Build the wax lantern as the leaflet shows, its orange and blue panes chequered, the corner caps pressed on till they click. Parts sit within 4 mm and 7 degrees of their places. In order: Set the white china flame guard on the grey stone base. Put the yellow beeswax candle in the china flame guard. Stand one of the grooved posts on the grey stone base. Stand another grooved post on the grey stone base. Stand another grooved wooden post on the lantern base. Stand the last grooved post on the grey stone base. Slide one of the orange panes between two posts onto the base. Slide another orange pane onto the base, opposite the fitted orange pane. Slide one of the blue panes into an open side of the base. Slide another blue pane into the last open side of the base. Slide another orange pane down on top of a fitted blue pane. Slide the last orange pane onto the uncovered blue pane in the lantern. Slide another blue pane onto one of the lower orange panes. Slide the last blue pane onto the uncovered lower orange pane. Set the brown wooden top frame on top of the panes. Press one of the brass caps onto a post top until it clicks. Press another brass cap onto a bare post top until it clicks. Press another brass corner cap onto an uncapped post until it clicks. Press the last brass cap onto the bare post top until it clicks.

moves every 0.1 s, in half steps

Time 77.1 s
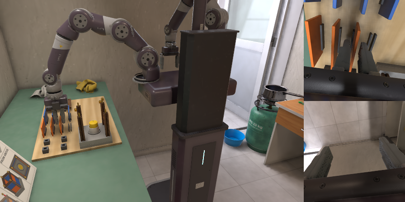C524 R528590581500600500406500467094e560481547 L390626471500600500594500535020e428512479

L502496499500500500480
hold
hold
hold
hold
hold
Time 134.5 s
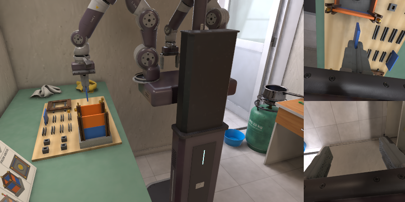C524 R528590581500600500406500467094e560481547 L426587476500600497406499465004e472479488

Re500502500 L576462433e560472495
Re502502499 L576466433496500497500e551474499
L573480435
L564496444496500497500
L542510464
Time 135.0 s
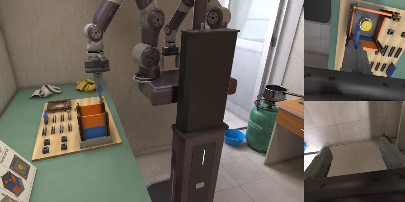C524 R528590581500600500406500467094e560481547 L445580459500600496406499465004e485474488

L521518483
L506514495
hold
hold
hold
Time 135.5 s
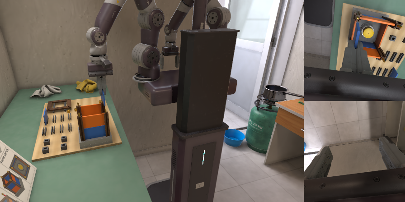C524 R528590581500600500406500467094e561481547 L447583457502600495406500465004e484474487

hold
hold
hold
L501500502
hold
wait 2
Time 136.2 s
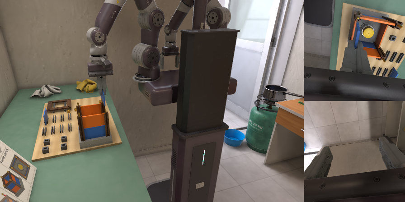C524 R528590581500600500406500467094e561481547 L447583457501600495406500465004e484475487

L502504499499500498500
L502512499497500499500
L503518501
L503522501
L502520499
